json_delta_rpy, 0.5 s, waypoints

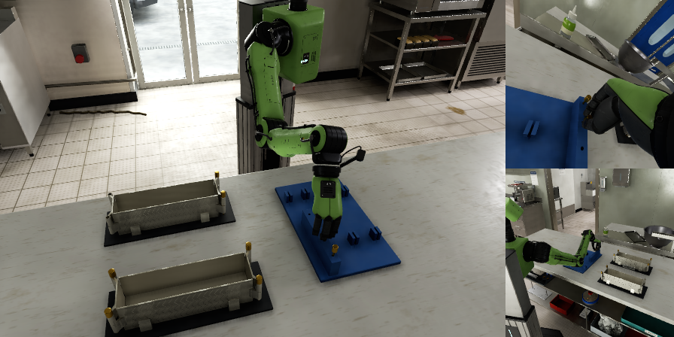R 651 -408 95, 0 0 -100, 75 -66 0, 6, tips 15 35 125, 21 55 125, 4 56 126, -13 50 122. Base. Camera 1009 -894 712, -65 47 -60, 59 81 0

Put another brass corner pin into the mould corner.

{"arm": {"position": {"x": 0.0, "y": -0.2, "z": 6.9}, "rotation": {"roll": 0.1, "pitch": 0.0, "yaw": 0.1}, "grip": 0.00, "thumb": {"thumb_x": 0.0, "thumb_y": 7.0, "thumb_z": -2.0}, "index": {"index_x": -0.6, "index_y": -2.7, "index_z": -1.3}, "middle": {"middle_x": 0.0, "middle_y": -3.0, "middle_z": -1.0}, "ring": {"ring_x": 0.0, "ring_y": -0.4, "ring_z": -0.1}}}
